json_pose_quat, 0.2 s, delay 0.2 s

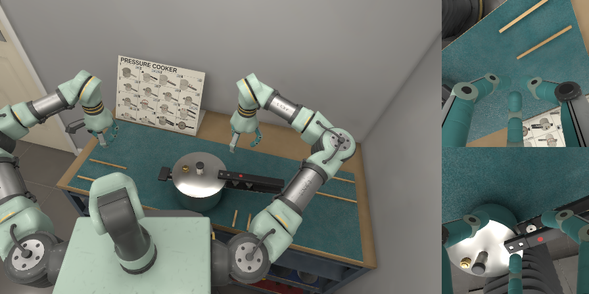R 481 -256 252, 0 0 -100, -91 -42 0, 69, tips 0 -43 146, 37 21 146, -37 21 147. L 498 221 227, 0 0 -100, 30 95 0, 13, tips 0 15 147, 12 -7 146, -13 -8 147. Base. Camera -151 -113 976, 64 -8 -76, -3 -100 7
{"right": {"position": [0.481, -0.256, 0.252], "rotation": [0.003, -0.844, 0.536, 0.000], "gripper": 0.069, "thumb": [0.000, -0.043, 0.146], "index": [0.037, 0.021, 0.146], "middle": [-0.037, 0.021, 0.147]}, "left": {"position": [0.498, 0.221, 0.227], "rotation": [0.000, -0.151, -0.988, 0.001], "gripper": 0.013, "thumb": [0.000, 0.015, 0.147], "index": [0.012, -0.007, 0.146], "middle": [-0.013, -0.008, 0.147]}, "base": [0.000, 0.000, 0.000]}

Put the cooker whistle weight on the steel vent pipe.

{"right": {"position": [0.500, -0.299, 0.256], "rotation": [0.002, -0.844, 0.536, 0.001], "gripper": 0.070, "index": [0.038, 0.022, 0.146], "middle": [-0.036, 0.021, 0.146]}, "left": {"position": [0.498, 0.222, 0.227]}}
